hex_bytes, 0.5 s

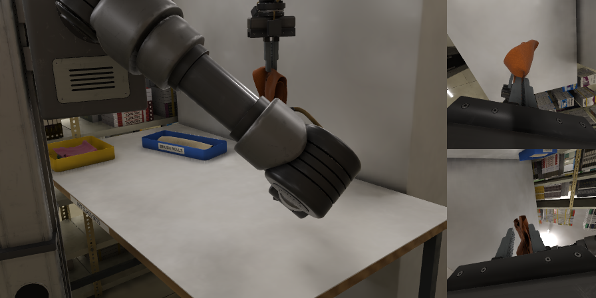R 117 296 1049, -12 -16 98, -99 0 -12, 30. L 115 128 1119, 0 100 0, 99 0 11, 3. Base. Camera 514, -1 29 96, 100 4 0

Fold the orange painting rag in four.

7FA806924800800800C1D800800800800800800FED800800800
